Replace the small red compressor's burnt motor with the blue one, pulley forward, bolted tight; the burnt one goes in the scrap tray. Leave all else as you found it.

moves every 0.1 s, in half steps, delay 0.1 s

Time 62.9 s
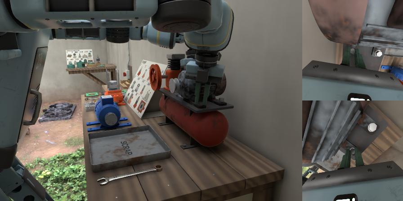C515 R538550425494598518596511473014e512484344 L544552469504599484405498470014e465487482

R500502500505390482500 L500500498493388517500
R500502500506388480500e500502500 L500500498492388519500
R500502500508388481500 L500500498492390519500
R500500500508388481500 L500500498494388520500
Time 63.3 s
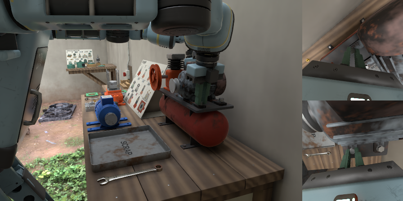C515 R538550425494598518585496552014e512485344 L544552469504599484458487410014e465487482

R500500500506390480500 L498500498493388517500
R500500500508390479500 L498500498493390517500
R500500500508388481500 L498500498492390519500
R500500500508388481500 L498500498492390519500
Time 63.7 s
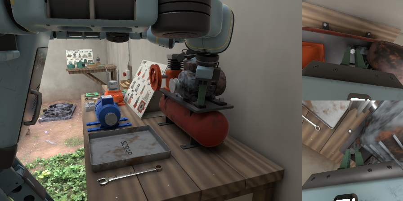C515 R538550425494598518519484597014e512487344 L544552469504599484539483410014e465486483

R498500500508388481500e498500496 L498500498494388520500
R498502500507398483511 L498500498495396518511
R498502500505436488500 L500500498495434512500
R500502500502476496500 L500502500498476504500
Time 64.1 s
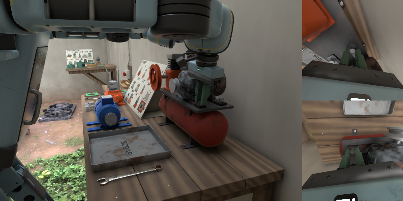C515 R538550425494598518445482582024e511487344 L544552469504599484592490463025e465486482

hold
R500500500
hold
R500500500500508502500 L500500500500508500500
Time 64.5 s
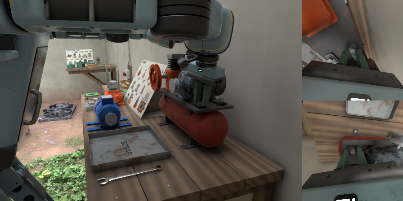C515 R538550425494598518441482579025e511488344 L544552469504598483594491467025e465486482

R500500500497546508500 L500500500503546492500
R500500500495586514500 L498500500505586484500
R500498500495606518500 L500498502505606482500
R500500500494610520500e500490498 L500500500505610482500
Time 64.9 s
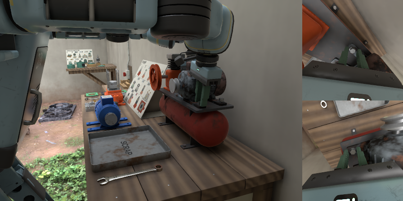C515 R538550425494598518481481596025e511488344 L544552469504599484571485431025e465486482

R500500500494610520500 L500502498505610482500
R500500500495610518500 L500500500505612482500
R500498500495610518500 L500498500505610482500
R500500500494610520500 L500500500506610480500e502496504
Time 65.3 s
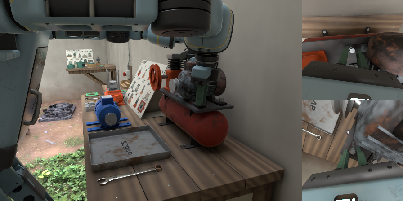C515 R538550425494598518560489579025e512486344 L544552469503599483495484402025e465487482

R500500500494610520500 L500500500504610480500
R500500500494610520500 L500500500505610482500
R500500500494610520500e500488502 L500502500505610482500
R502500500492610519500 L502500500505612482500
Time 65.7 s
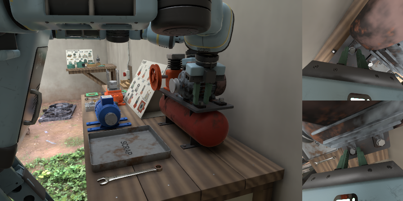C515 R537550425494598519599505510025e512485344 L544552469504599483423492437025e465487482

R500500500492612519500 L500500500506612480500
R500502500494612520500 L500502500505610482500
R500500500495610518500 L500500502505610482500
R500498500493608517500 L500498498505610482500
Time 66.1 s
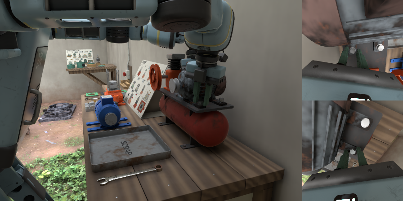C515 R538550425494598519573517433025e511483344 L544552469504599483401506514025e465488482

R500500500494610520500e501486506 L500500500505610482500
R500500500494610520500 L500502500505610482500
R500500500494610520500 L500502500505610482500
R500498500495604518500 L500498500505604482500
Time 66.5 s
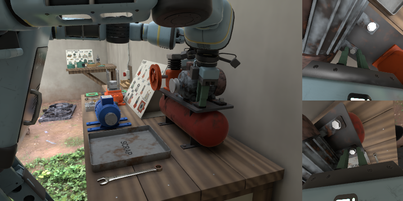C515 R538550425494598518499518402025e512481345 L544552469504599483445516582025e465488482

R500500500495566512500 L500500500503566488500
R500500500498524504500 L500500500500524496500
hold
R500500500500500500475 L500500500500500500475
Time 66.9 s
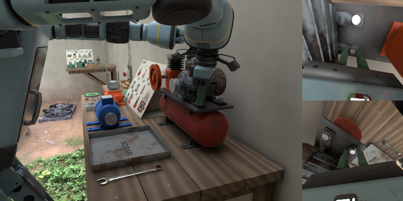C515 R538550425494598518459514410025e511480345 L544552469504598483482517597025e465489482

R500500500
hold
hold
hold
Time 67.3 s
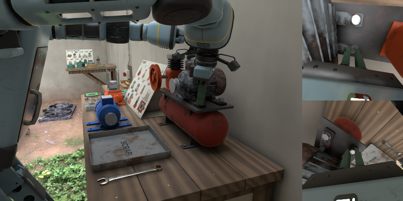C515 R538550425494598518459514410014e511480345 L544552469504599483482517597014e465489482

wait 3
L500500498
hold
L500500496
hold
hold
R500500500505454492500 L500500496495454508500
R500500500507408485500 L500500496495408516500
R500500500508390481500 L500500498493390517500
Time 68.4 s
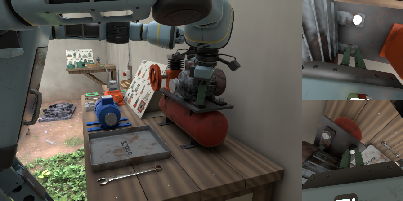C515 R538550425493598518471515405014e511480345 L544552469504599484470517594014e465488482

R500500500508390481500 L500500498493390517500
R500500500508390481500 L500500498493388517500
R500500500508390481500e500504496 L500500496495388518500
R500502500508388481500 L500500496495388518500
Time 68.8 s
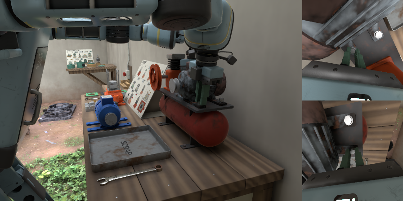C515 R538550425494598517551518416014e512483345 L544552469504599484409510541014e465488482

R500502500507388483500 L500500496493390517500
R500502500507390483500 L500500498492390519500e501492492
R500502500507388483500 L500500498492388519500
R500502500508388481500 L500500498494390520500
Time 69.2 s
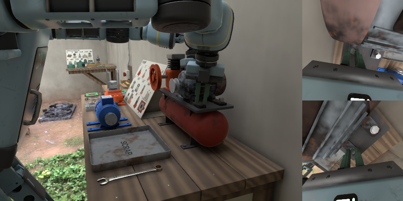C515 R538550425494598518598509482014e512484344 L544552469504599483408497460014e465487482

R500502500506390480500 L500500498495390518500
R500502500506390480500 L500500498493390517500
R500500500506388480500e500500500 L500500498492388519500
R500500500508390481500 L500500498492388519500
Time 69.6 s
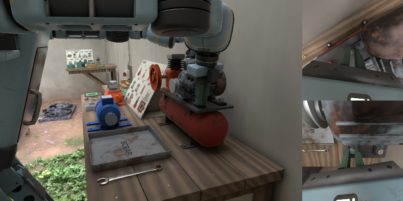C515 R538550425494598518580494560014e512486344 L544552469505599484468486406014e465486482

R500500500508388481500 L500500498493388517500
R500500500508388481500 L500500498493390517500
R500500500508390481500 L500500496492390519500
R500502500508390481500 L500500496492388519500
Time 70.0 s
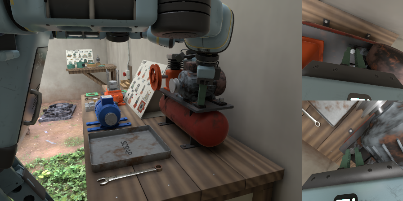C515 R538550425494598517508483598014e512487344 L544552469504599484549484414014e466486482

R500502500507396483511 L500500496495396516511
R500502500505434488500 L500500496495434510500
R500502500502476496500
hold
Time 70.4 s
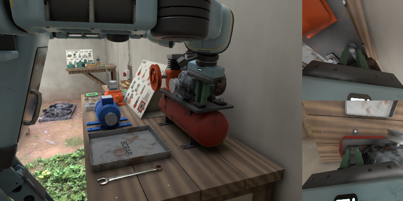C515 R538549425494598518442482580014e511488344 L544552468504599484594491466025e466486481

hold
hold
hold
hold
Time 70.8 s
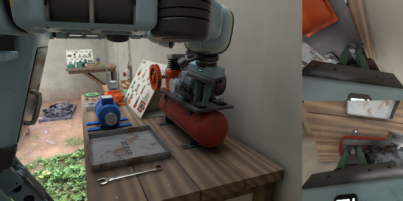C515 R538550425494598518441482579025e511488344 L544552469504598483594491467025e466486482

R500500500500508502500 L500500502500508500500
R500500500499546508500e500492498 L500500500503546492500
R500500500497588514500 L500502498505586484500
R500498500495606518500 L500500500505606482500
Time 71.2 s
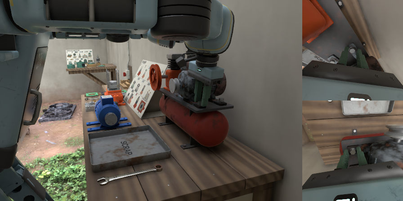C515 R538550425494598519461481590025e512488344 L544552469504598483583487446025e466486481

R498500500492610519500 L498502502505610482500
R500500500494610520500 L500500500505610482500
R500500500494610520500e500490500 L500500502505610482500
R500500500494610520500 L500500498505612482500
